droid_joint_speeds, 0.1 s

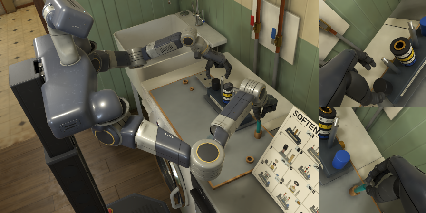R joints 43 80 -81 73 79 -58 -2, 630 -201 979, 0 0 -100, 87 50 0, 4, tips 16 38 124, 24 58 126, 6 56 125, -10 40 63, -21 40 57. L joints 26 66 -58 77 49 -76 13, 622 101 992, 0 -1 -100, -91 41 0, 62, tips 15 -8 124, 24 -85 126, 7 -85 126, -10 -40 66, -21 -39 59. Torso joints 588. Base. Camera 44 -940 1839, 20 74 -64, 92 -37 -15

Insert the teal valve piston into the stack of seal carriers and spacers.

[-0.02, 0.10, 0.09, 0.00, 0.06, -0.12, 0.01, 1.00, 0.000, 0.000, 0.000, 0.000, 0.000, 0.000, 0.000, 0.000, 0.000, 0.000, 0.000, 0.000, 0.001, -0.005, -0.012, 0.40, -0.32, -0.03, 0.12, -0.36, 0.08, 0.20, 0.36, 0.000, 0.000, 0.000, 0.000, 0.000, 0.000, 0.000, 0.000, 0.000, 0.000, 0.000, 0.000, 0.000, 0.000, 0.000, 0.000, 0.000, 0.000, 0.00]
